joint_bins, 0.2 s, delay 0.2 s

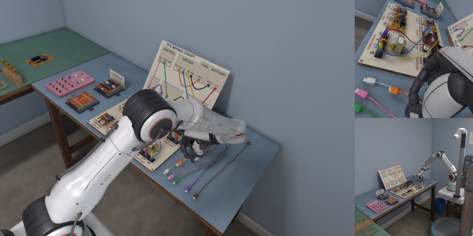R joints 16 41 87 -116 -81 96, 622 -17 864, -17 5 -99, 27 96 0, 0, tips 25 56 155, 27 72 157, 10 64 89, -15 61 80, -31 59 73. Torso joints 502. Base. Camera -9 -363 1719, 62 42 -66, 63 -77 11

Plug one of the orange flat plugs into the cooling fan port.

129 130 127 128 129 126 0 127 123 130 127 132 130 128 128 128 128 128 128 128 128 128 128 128 128 128
